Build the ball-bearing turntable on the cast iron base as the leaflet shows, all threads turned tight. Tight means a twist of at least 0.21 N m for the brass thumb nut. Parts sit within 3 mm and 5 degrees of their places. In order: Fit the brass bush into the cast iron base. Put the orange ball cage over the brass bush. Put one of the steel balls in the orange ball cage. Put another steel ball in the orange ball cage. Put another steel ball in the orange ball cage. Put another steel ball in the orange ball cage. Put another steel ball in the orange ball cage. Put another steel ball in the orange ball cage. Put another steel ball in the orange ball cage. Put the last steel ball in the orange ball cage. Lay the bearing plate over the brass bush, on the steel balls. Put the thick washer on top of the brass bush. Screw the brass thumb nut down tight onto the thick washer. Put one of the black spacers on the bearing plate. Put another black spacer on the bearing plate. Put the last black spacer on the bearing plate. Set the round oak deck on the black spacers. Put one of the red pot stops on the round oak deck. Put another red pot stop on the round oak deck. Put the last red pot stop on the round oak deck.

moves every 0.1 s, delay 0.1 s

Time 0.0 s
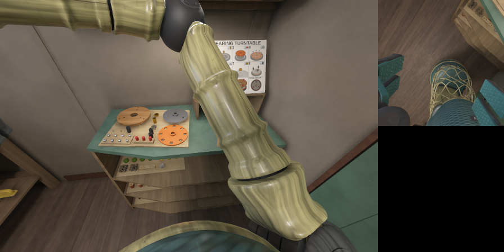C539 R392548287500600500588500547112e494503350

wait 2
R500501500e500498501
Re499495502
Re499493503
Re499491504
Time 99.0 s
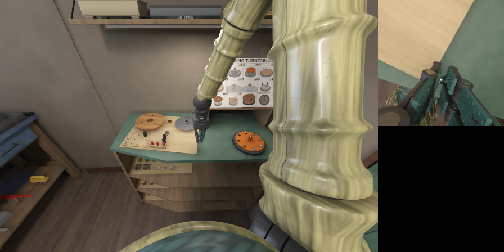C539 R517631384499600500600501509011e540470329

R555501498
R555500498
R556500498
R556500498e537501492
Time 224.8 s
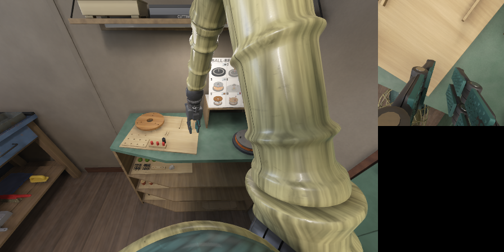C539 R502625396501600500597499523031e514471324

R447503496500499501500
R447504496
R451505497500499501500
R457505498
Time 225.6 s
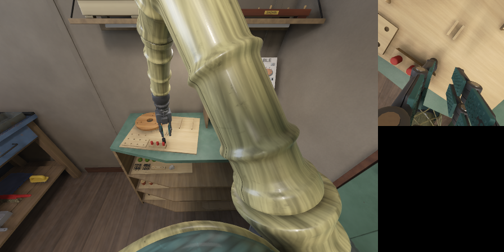C539 R464630393501600500597499525031e490480321

R495505500
hold
hold
hold
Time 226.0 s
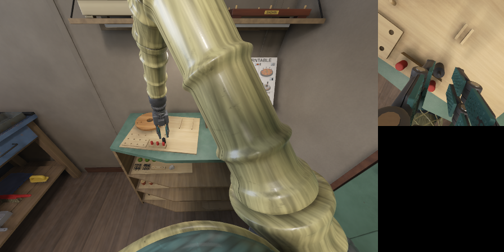C539 R460632393500600500597500525031e488482322

R498505505500505500500
R496511510500508500500
R497518508500506500500
R499521503
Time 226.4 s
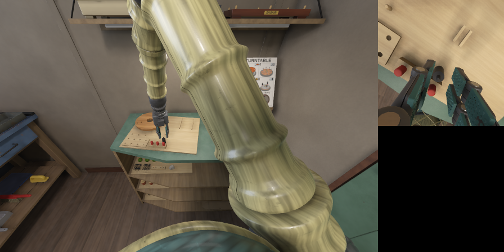C539 R460634395500600500598500519031e486484324

R500518500
R500512500
R499506500
hold
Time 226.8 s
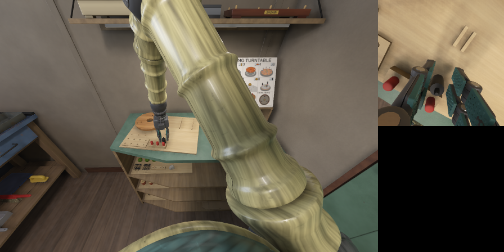C539 R459642396500600500598500517031e484488328

R500500499
R501500499500500500469
hold
hold
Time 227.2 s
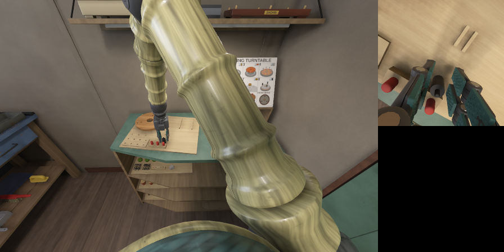C539 R459643396500600500598500517030e484489328

hold
hold
hold
R499493500
R500486500
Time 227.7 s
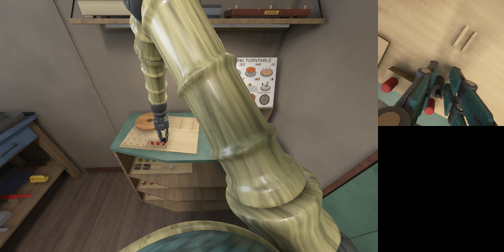C539 R459643396500600500598500517020e484489328

R505482500
R511481500
R520483501
R529486501e518487497
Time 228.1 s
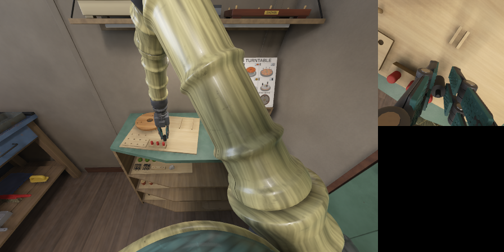C539 R462636396500600500598500517020e487484325

R540488501e524486500
R548490501e530486502
R552492502e533487504
R554494502e533489505
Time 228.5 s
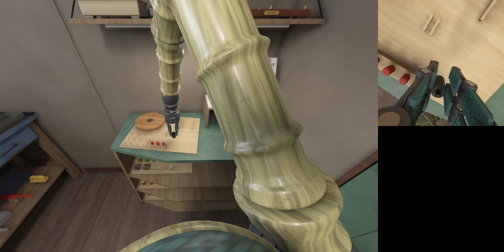C539 R478630397500600500598500517020e498478325

R554494502e533490504
R553495501e532491503
R554494502e533492503
R554494502e533493502
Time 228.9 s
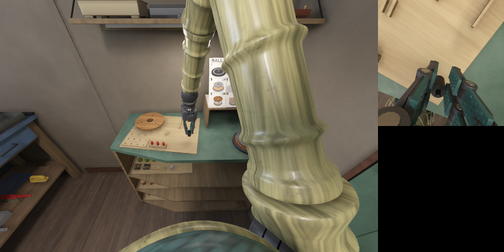C539 R502628398500600500598500517020e514474327

R554495502e533494502
R554494501e533494501
R554494501e533495500
R554494502e532496500
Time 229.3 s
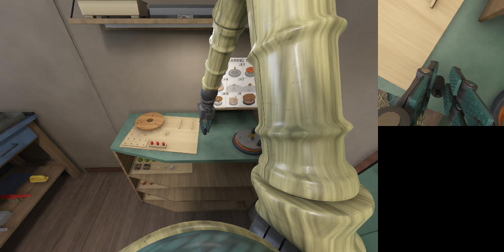C539 R525625399499600500599501517020e530471328

R554495502e532498499
R553494502e532498498
R553494502e532499498
R553495502e531499499
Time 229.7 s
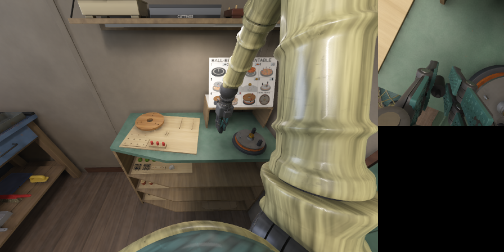C539 R549623400499600500599501517020e546469328

R549497502e528501499
R544498502e525502500
R535500501e520503501
R527503501e515504502
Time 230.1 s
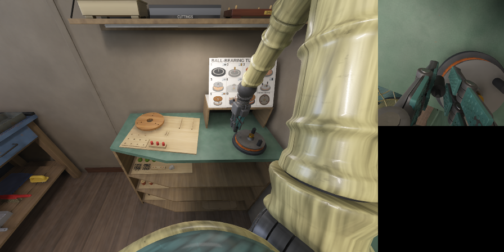C539 R571622401499600500599501517020e560470327

R518506501e509505504
R510507501e506505505
R505505500e502502504
Re500501502
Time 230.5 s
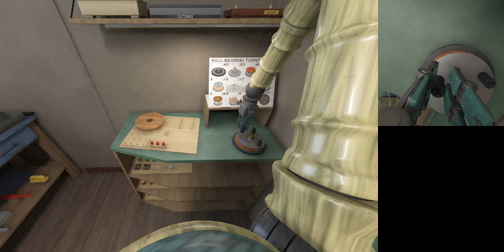C539 R580624401500600500599500517020e565471329

R499499499
hold
hold
hold
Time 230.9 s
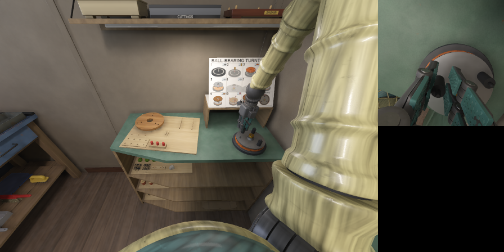C539 R580624401500600500599500517020e565472330

R497505497
R495510494
R495511493
R496510495
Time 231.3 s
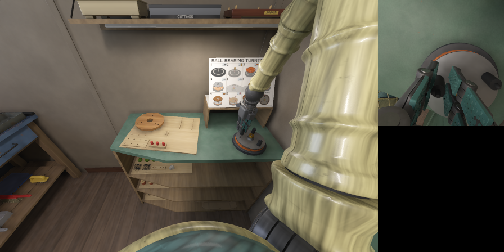C539 R579627400500600500599500517020e565472330

R497508496
R499507498
R499506499
R499506500
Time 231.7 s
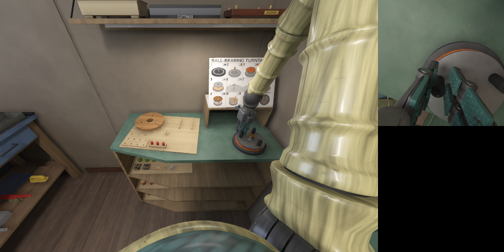C539 R578631399500600500599500517020e565474332

R500505500
R500505500
hold
hold
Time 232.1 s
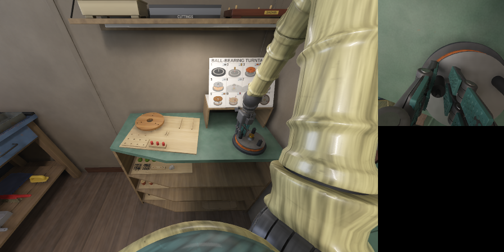C539 R578633399500600500599500517020e565475334

hold
hold
R500500500500500500510
hold
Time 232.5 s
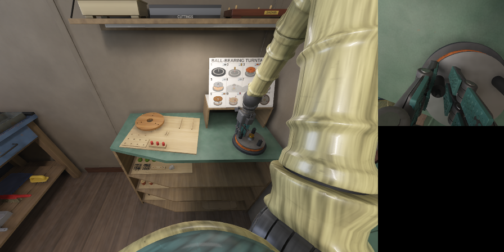C539 R578633399500600500599500517020e565475334

hold
hold
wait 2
R499493499
R499486499
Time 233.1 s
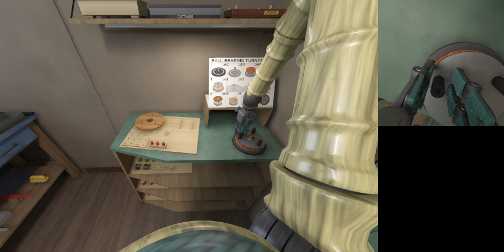C539 R578633399500600500599500517030e565475335

R499480499
R499479499
R495480500
R490483500499500500507
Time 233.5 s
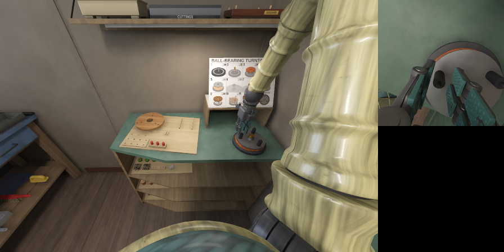C539 R578626399500600500599500517030e564471329

R480487500498501500500
R470491500498502500517
R459495500497502500500
R451499501496503500511
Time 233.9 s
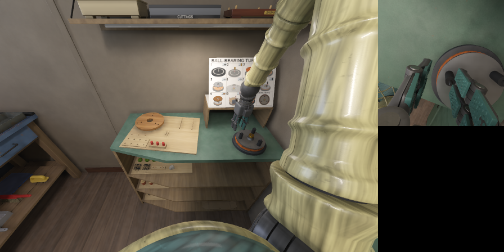C539 R570620399500600498599500516047e557468326

R448502504496503500500
R447504507496503500511
R447505510496503501500
R447505512496503501511
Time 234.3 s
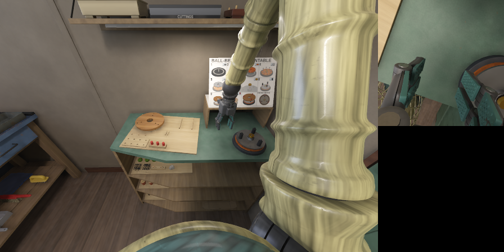C539 R548621400501600492599500511068e541470329

R448504513496503501500
R449504515496503501511
R449504516496503501500
R449505517496503500504
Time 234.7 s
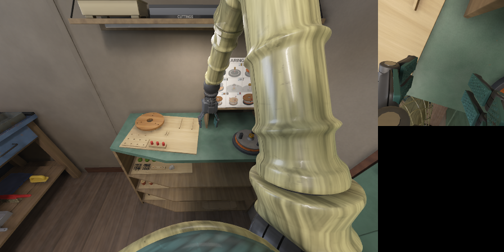C539 R525623406500599486600501507089e527476335

R449505519496503500500
R449504519497504501500e470520513
R450504520497504501500
R450504520496503501500
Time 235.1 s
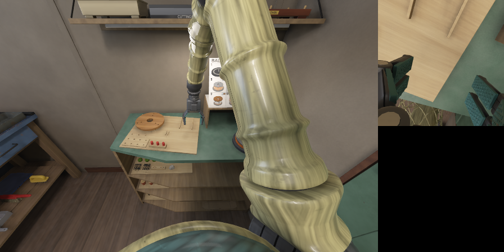C539 R502625413500598480600501502093e513484340

R451505521496503501500
R451505521497503501500
R451505521497503500500
R451504521496503500500
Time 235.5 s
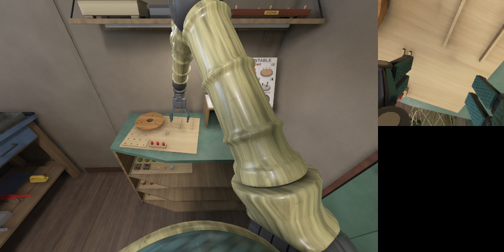C539 R480627422498597474600501497093e501495346

R450505521496503501500
R452505521497503501500
R456506519497503501500
R460506516497503501500
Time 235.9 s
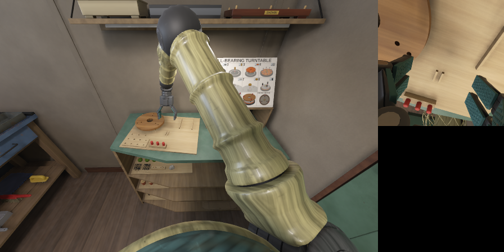C539 R459630431498595468600500493093e492509353

R468508514498503501500
R476509511499502501500
R484510507499501500500
R490509504
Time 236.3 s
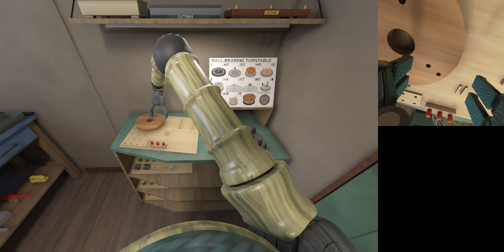C539 R444633437496594465599500489093e486523359

R495506502
hold
hold
hold
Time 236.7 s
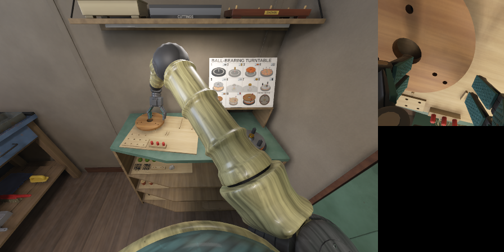C539 R441636438496593464599500489093e485527360

hold
R500508500
R500516500
R500517499
